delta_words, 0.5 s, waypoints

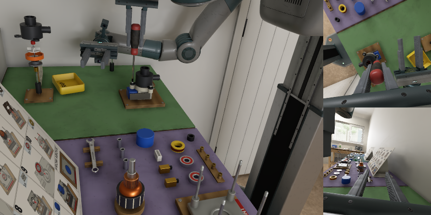R -185 332 852, 5 0 -100, -100 0 -5, 50. L -61 271 920, 0 100 0, -100 0 -3, 29. Base. Camera 484, 5 48 88, 100 -10 0

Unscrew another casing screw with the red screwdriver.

R left 1 L right 1 up 6 cw 13 close 27 B500500500
